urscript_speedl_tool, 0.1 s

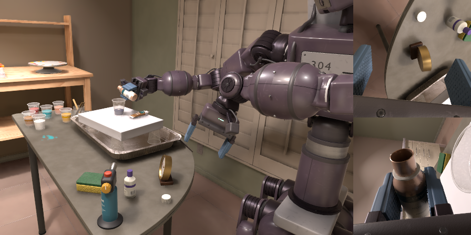R -202 263 1135, -50 6 -86, -25 95 21, 32. L 92 293 686, -39 92 -1, -92 -39 8, 94. Camera 1222, 1 31 95, 100 -5 0

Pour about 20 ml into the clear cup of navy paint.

speedl(in_tool([0.000, 0.000, 0.000, 0.02, 0.03, 1.00]), a=5) # right
rq_move(195) # right
speedl(in_tool([0.000, 0.000, 0.000, 0.00, 0.00, 0.00]), a=5) # left
rq_move(0) # left
